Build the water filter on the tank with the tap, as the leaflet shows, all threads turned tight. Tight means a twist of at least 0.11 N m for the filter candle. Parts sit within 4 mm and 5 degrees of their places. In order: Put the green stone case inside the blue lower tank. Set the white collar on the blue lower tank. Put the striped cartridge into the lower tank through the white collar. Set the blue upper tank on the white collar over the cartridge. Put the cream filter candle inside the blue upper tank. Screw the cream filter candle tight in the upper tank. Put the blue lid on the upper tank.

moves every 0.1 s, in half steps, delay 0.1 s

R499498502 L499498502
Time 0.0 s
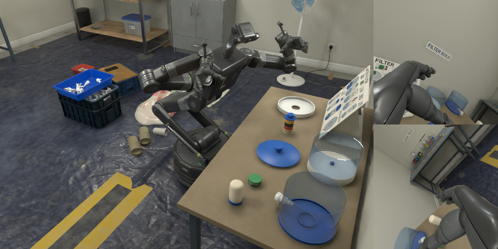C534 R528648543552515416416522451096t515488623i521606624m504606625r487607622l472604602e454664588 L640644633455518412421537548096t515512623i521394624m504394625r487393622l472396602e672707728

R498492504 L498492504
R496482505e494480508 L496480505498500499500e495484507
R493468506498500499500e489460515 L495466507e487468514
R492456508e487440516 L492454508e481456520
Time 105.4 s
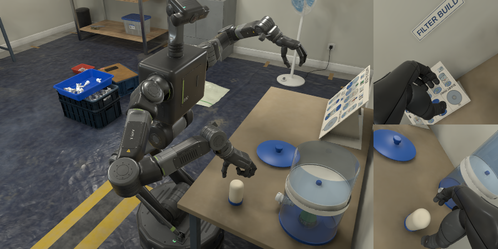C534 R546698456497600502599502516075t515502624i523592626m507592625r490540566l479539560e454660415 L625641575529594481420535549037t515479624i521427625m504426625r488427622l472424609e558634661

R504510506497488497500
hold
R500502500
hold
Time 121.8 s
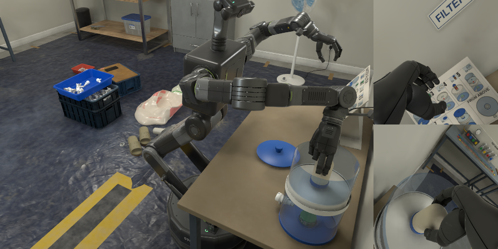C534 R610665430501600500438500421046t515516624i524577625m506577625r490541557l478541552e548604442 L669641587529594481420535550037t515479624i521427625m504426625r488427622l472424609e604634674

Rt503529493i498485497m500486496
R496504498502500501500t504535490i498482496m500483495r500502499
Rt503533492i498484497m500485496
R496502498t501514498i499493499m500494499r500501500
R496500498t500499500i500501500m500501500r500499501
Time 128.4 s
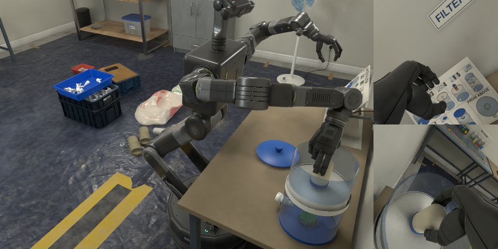C534 R609665430501600500435500424045t515516624i524576625m506576625r490543556l478542551e549605441 L669641587529594481420535550037t515479624i521427625m504426625r488427622l472424609e604634674

hold
Rt502519497i499491499m500491498
Rt500499500i499500500m500499500r500499500l500499500
R498500499t500499500i500501500m500501500
R498498499t500499500i500502500m500502500
R498498499502476501500t500499500i500502500m500502500
R499498497502434501500t500498500i500503500m500503500e453482482
R499496497500402500500t500497500i500504500m500504500r500499502l501500502
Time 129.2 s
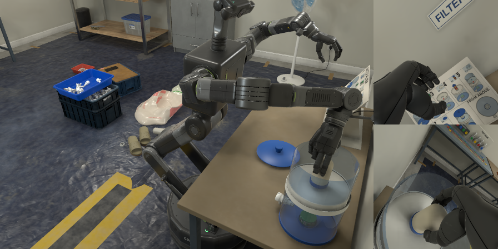C534 R609665430500600500445500417051t515512625i524579626m506578625r490542556l478541551e545603440 L669641587529594481420534550037t515479624i521427625m504426625r488427622l472424609e604634674

R498496499501390498500t500498500r500499506l501499503
R497498501501390498500t500499500m501502500r500500505l501498504
R497498501500390500500t500501500r500500503l501499505
R500498500500390500500r500500502e409522469
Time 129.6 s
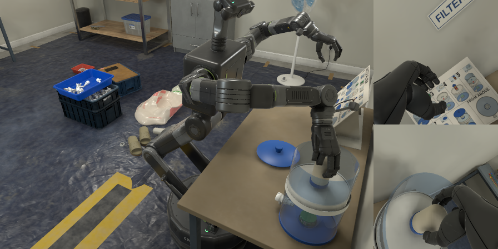C534 R609665430500600501510501400056t515510625i524582626m506582625r490541561l478540554e531603434 L669641587529594481420535550037t515479624i521427625m504426625r488427622l472424609e604634674

R500498500502390501500r500500502l500500503
R500498500503394499500r500500502
R498500499501400498500r500500502
R499498497501414498500t500503500i500497500m500497500r500500502l501500501e458526491
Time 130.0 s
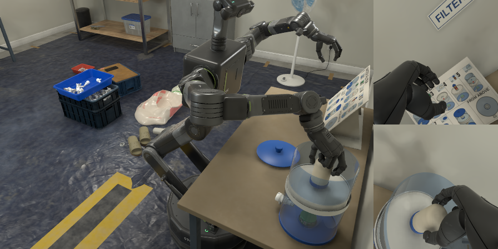C534 R610665430499600500582501443056t515511625i524582626m507582625r490541564l478539559e511611428 L669641587529594481420535550037t515479624i521427625m504426625r488427622l472424609e604634674

R501500498501450498500t500505500i500495500m500495500
R501500498501482498500t500505500i500495500m500495500
R500502500t500499500i500495500m500495500
R501502498502508501500t500509499i499496499m500496499
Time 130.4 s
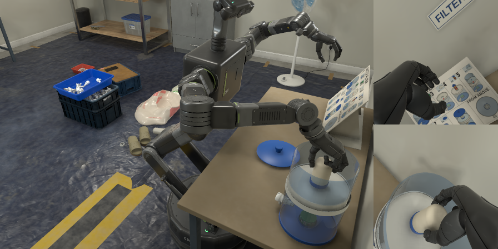C534 R610665430500600500596500472049t515514625i524578626m506578625r490541565l479539560e508612427 L669641587529594481420535550037t515479624i521427625m504426625r488427622l472424609e604634674

R498502499502538501500t502527495i498488498m499488497r500500498l500500498
R496504498500570500500t504543487i498481496m499482494r500500497
R498504499500592500500t504544484i498479495m499480493l501500497
R499504497500604500500t504545483i498476494m500477492r500500497
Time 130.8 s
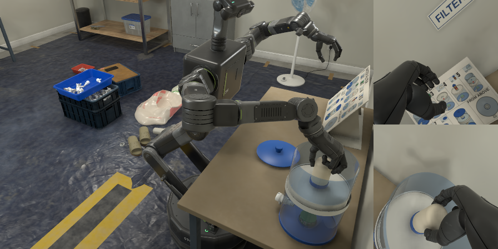C534 R609665430500600501586501449045t515516624i524576625m506577625r490541564l479539558e511610428 L669641587529594481420535550037t515479624i521427625m504426625r488427622l472424609e604634674

R499504497499610502500t504543484r500500497l501501497
R500504496499612502500t504539487i497478495m500479494
R497504497499612502500t503533491i497482496m499483495r500501497l500500498
R497504497499612502500t503526495i498487498m499487497l500500498
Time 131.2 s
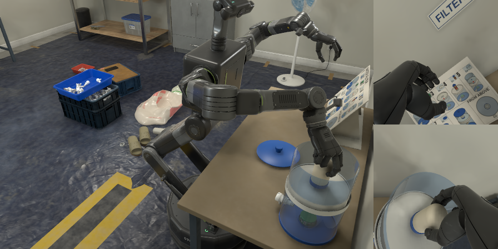C534 R610665430501600501518501402045t514516624i524576625m507576625r490541560l479540555e531604434 L669641588529594481420535550037t515479624i521427625m504426625r488427622l472424609e604634674

R496504498499612502500t502519497i499490499m500490498r500501497l500500498
R496504500501612503500t502514498i499493499m500493499e585504541
R496504500501582503500t501507499i499497499m500497499r500500499
R496502500499542502500t500501500i499500500m499500500r500500501l500500501
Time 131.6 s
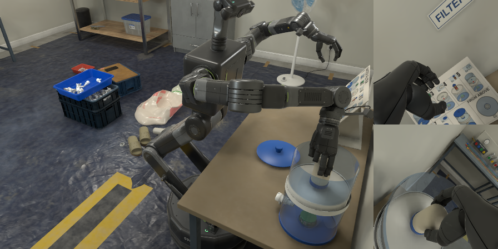C534 R609665430501600500443501418046t515515624i524576626m506577625r490542557l479540552e547604441 L669641587529594481420534550037t515479624i521427625m504426625r488427622l472424609e604634674

R496500500t499500500i500501500m500501500
R496498500t500499500i500501500m500501500r500500501
R498498499502472501500t500499500i500502500m500502500
R498498499502428501500t500498500i500503500m500503500e451480481
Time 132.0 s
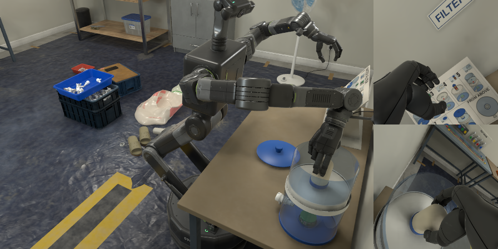C534 R609665430500600499435500424050t515513624i524577625m506578625r490541558l478540553e549605441 L669641587529594481420534550037t515479624i521427625m504426625r488427622l472424609e604634674

R498498499503400499500t500494500i500506500m500506500r500500502l500500502
R498496499501392498500t500497500i500504500m500504500r500500504
R498498499501390498500t500499500i500502500m500501500
R500498500500390500500t500502500r500500503l500500502
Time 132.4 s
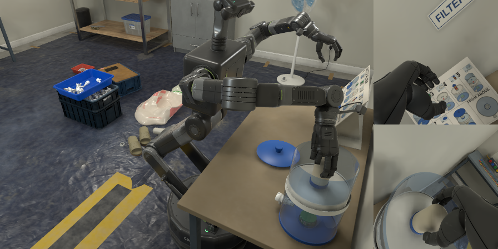C534 R609665429500600501501501400059t515509624i524583625m506583625r490541561l478540555e531603434 L669641587529594481420535550037t515479624i521427625m504426625r488427622l472424609e604634674

R500498500500388500500e404520470
R500498500500390500500t500502500r500500502l500500502
R498498499503394499500r500500502
R498498499503402499500l500500502
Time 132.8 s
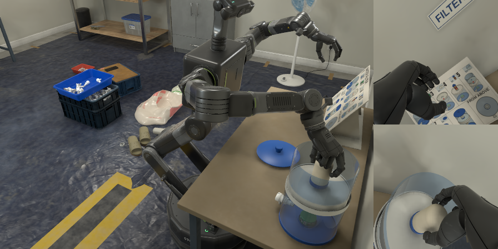C534 R610665430499600500565501424057t515510624i524583625m506582625r490541564l478540557e517606430 L669641587529594481420535550037t515479624i521427625m504426625r488427622l472424609e604633674

R501498498501418498500t500503500i500496500m500496500r500499502l501499502
R501500498501452498500t500505500i500495500m500495500
Ri500495500m500495500
R500502500t500499500i500495500m500495500
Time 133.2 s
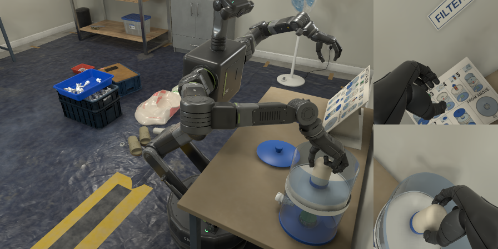C534 R610665430500600500596500472050t515513625i524579625m506579625r490540566l479539559e508613427 L669641587529594481420535550037t515479624i521427625m504426625r488427622l472424609e604633674

R500502500500512500500t500511499i499495499m500495499r500500499
R498504499500542500500t502529494i498488498m500488496r500500497l500500498
R496504498500572500500t504544486i498481495m500481493l501500497
R499504497499594502500t505544485i498479495m500479493r500500497
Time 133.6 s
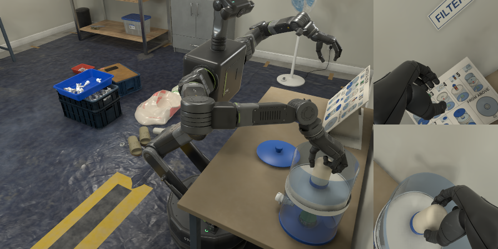C534 R610665430500600501589500454046t515516624i524576625m506577625r490540564l479539558e511611428 L669641587529594481420535550037t515479624i521427625m504426625r488427622l472424609e604633674

R499504497499606502500t505545484i498476494m499477492r500500497l501501497
R499504497500610500500t504543485i497477495
R497504497500612500500t504539487i497480495m499480494r500500497l500500498e594474530
R497504497499612502500t503533491i497484497m500483496r500500497l500500498
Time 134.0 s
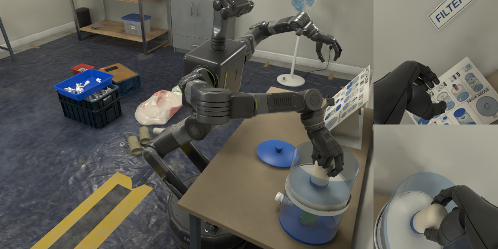C534 R610666430501600501535501406045t515516624i524576625m505577625r491540561l479540555e527605432 L669641588529594481420535550037t515479624i521427625m504426625r488427622l472424609e604634674

R495504496499612502500t502526494i498487498m500487497l500500498
R494504498499612502500t501521496i499490498m501489497r499501497l500501498
R494504499499612502500t501517497i499491499m501491498l500501498e585504541
R496504500501582503500t501515498i499492499m500492498
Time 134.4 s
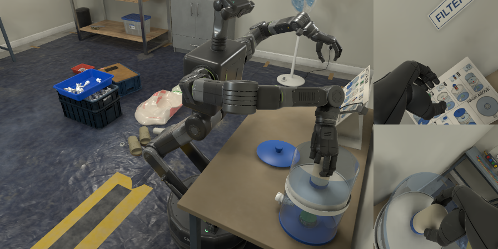C534 R609666430501600500458501409046t515515624i524576625m506577625r490541558l479540552e545605439 L669641588529594481420535550037t515479624i521427625m504426625r488427622l472424609e604634674

R497504501501538503500t501519497i499491499m499490498r500501499l500501499
Rt502529493i498486497m499486496r500502499
Rt503538489i498481496m500481494
R496504500500500500500t503540487i498480495m500480493
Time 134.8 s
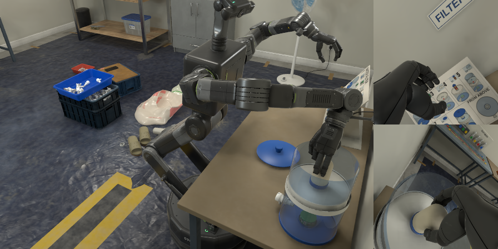C534 R609666429500600500436500424046t515515624i524576625m506576625r490542556l478541551e549605441 L669641587529594481420535550037t515479624i521427625m504426625r488427622l472424609e604634674

Rt503540487
Rt503538488m499480494
Rt501526495i498487498m500487497
R496502500t500506500i499497500m500497500
R496500500t500499500i500501500m500501500
Rt500499500i500501500m500501500
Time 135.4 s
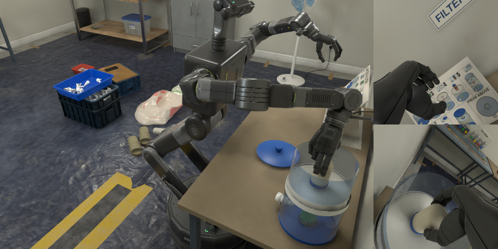C534 R609666430501600500435500424047t516514625i525576626m506577625r490543556l478541551e548605441 L669641587529594481420534550037t515479624i521427625m504426625r488427622l472424609e604634674

R498498499502486501500t500499500i500502500m500502500
R498498499502448501500t500499500i500502500m500502500e468482488
R498496499500410500500t499496500i500505500m500505500r500499502l500499501
R498496499501392498500t499497500i499504500m500504500r500497503l501497503
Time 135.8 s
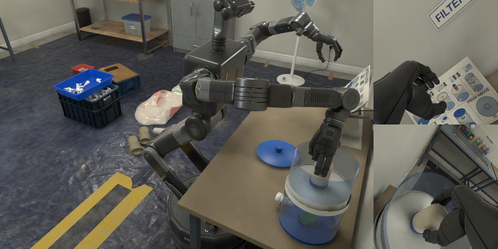C534 R609666430500600501448500415051t516513625i525578626m506579625r490543556l478541551e546604440 L670641587529594481420534550037t515479624i521427625m504426625r488427622l472424609e604634674

R498498499501390498500t499499500m500502500r500498506l500498505
R498498499501390498500r500499504l500499503
R500498500500390500500r500500503l500500502
R500498500500390500500t500501500r500500502l501500502e407526473
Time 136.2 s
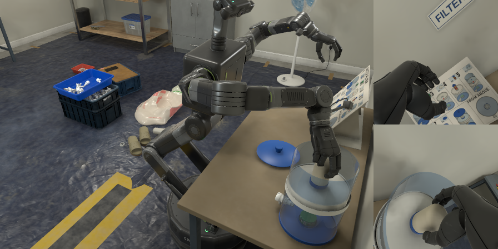C534 R609666430500600501523501403057t515510625i524582625m506583625r490540561l478539555e528604433 L669641587529594481420535550037t515479624i521427625m504426625r488427622l472424609e604633674

R500498500500392500500r500500502
R498498499503398499500r500500502l501500502
R500498500503408499500t500501500i500498500m500498500r500500503l500500503
R501500498501438498500t500505500i500495500m500495500l500500502
